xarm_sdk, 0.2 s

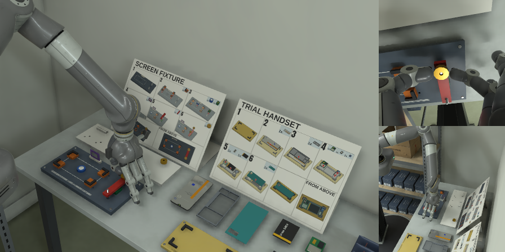R 500 -180 47, 0 0 -100, -46 -89 0, 27, tips 0 -27 157, 30 96 175, 0 23 160, -30 102 173. Base. Camera -378 -623 964, 79 21 -58, 31 -95 8
arm.set_servo_cartesian([500.2, -179.7, 46.8, 179.9, 0.0, -27.6])
arm.set_gripper_position(150)
arm.move_thumb(0.0, -26.8, 157.0)
arm.move_index(30.3, 95.9, 175.2)
arm.move_middle(0.0, 23.3, 160.2)
arm.move_ring(-30.3, 102.3, 173.4)
base.move(0.0, 0.0, 0.0)

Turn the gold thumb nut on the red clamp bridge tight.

arm.set_servo_cartesian([500.7, -179.8, 47.1, 179.9, 0.1, -2.0])
arm.set_gripper_position(162)
arm.move_thumb(0.0, -27.6, 157.2)
arm.move_index(30.3, 105.4, 170.7)
arm.move_middle(0.0, 24.5, 160.1)
arm.move_ring(-30.3, 110.3, 168.5)
